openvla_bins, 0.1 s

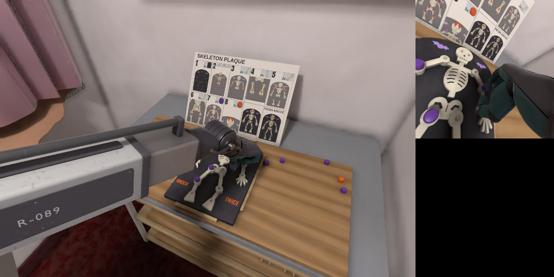R 110 84 757, 7 75 66, 72 -50 49, 4, tips 17 30 104, 19 62 103, 6 36 86, -8 31 78, -18 32 70. Base. Camera 1382, -6 -75 -66

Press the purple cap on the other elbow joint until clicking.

128 127 127 128 128 128 29 128 128 128 128 129 128 128 128 128 128 128 128 128 128 128 128 128 128
